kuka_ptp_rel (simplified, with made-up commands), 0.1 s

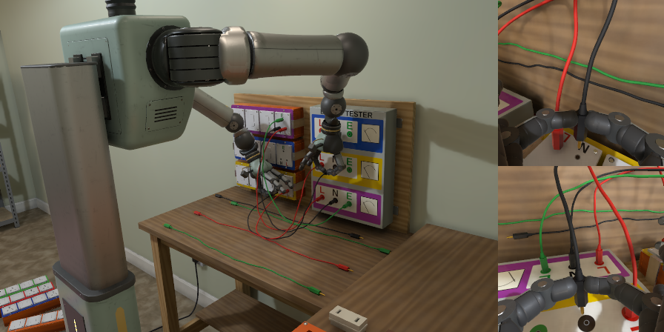R joints 88 27 -106 74 -62 6 47, 637 -144 204, 8 18 -98, -3 98 18, 5, tips 0 -13 129, 23 84 142, 0 10 131, -23 84 142. L joints 78 23 -124 62 -24 24 52, 635 97 77, 8 -50 -86, 3 87 -50, 5, tips 0 13 129, 23 -84 142, 0 -10 131, -23 -84 142. Torso joints 892. Base. Camera -456 -908 626, 67 69 -28, 70 -71 -6

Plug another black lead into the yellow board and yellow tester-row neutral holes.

R: PTP_REL {A1 0.01, A2 -0.12, A3 0.01, A4 -0.16, A5 -0.03, A6 0.05, A7 -0.03}
R: GRIP(0.0)
L: GRIP(0.0)
